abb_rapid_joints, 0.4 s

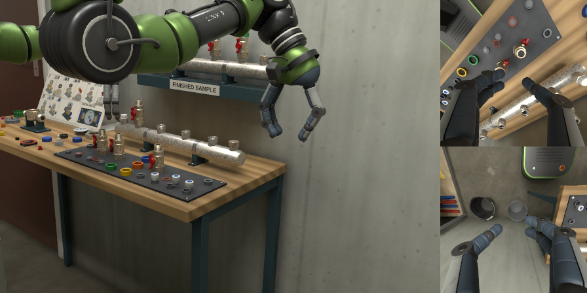R joints 9 -12 120 -39 -95 -111, 378 -334 196, 0 0 -100, -8 100 0, 37, tips 0 -28 146, 12 27 147, -12 27 147. L joints 0 -10 107 -29 -68 -132, 451 268 131, 1 0 -100, 72 69 0, 28, tips 0 23 145, 12 -22 147, -12 -22 146. Torso joints 790. Base. Camera -298 -688 375, 77 58 -28, 61 -79 3
T_ROB_R: MoveAbsJ [8.5,-12.3,120.0,-38.8,-95.4,-111.5], vmax, fine, tool0;
T_ROB_R: g_MoveTo 37.1;
T_ROB_R: Set_thumb [0.0,-27.6,145.6];
T_ROB_R: Set_index [11.5,26.6,146.6];
T_ROB_R: Set_middle [-11.5,26.6,146.6];
T_ROB_L: MoveAbsJ [-0.2,-9.7,106.7,-28.7,-68.2,-132.0], vmax, fine, tool0;
T_ROB_L: g_MoveTo 28.2;
T_ROB_L: Set_thumb [0.0,22.9,145.3];
T_ROB_L: Set_index [11.5,-22.4,146.5];
T_ROB_L: Set_middle [-11.5,-22.4,146.4];
Set_torso [789.8];
Set_base [0.0,0.0,0.0];

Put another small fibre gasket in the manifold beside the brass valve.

T_ROB_R: MoveAbsJ [8.5,-12.2,119.9,-38.8,-95.5,-111.5], vmax, fine, tool0;
T_ROB_R: Set_thumb [0.0,-27.9,145.6];
T_ROB_R: Set_index [11.5,26.2,147.0];
T_ROB_R: Set_middle [-11.5,26.2,147.0];
T_ROB_L: MoveAbsJ [5.1,-13.8,105.6,-36.9,-75.5,-111.5], vmax, fine, tool0;
T_ROB_L: g_MoveTo 17.1;
T_ROB_L: Set_thumb [0.0,20.0,145.4];
T_ROB_L: Set_index [11.5,-20.3,147.0];
T_ROB_L: Set_middle [-11.5,-20.5,147.0];
Set_base [0.0,0.1,0.0];
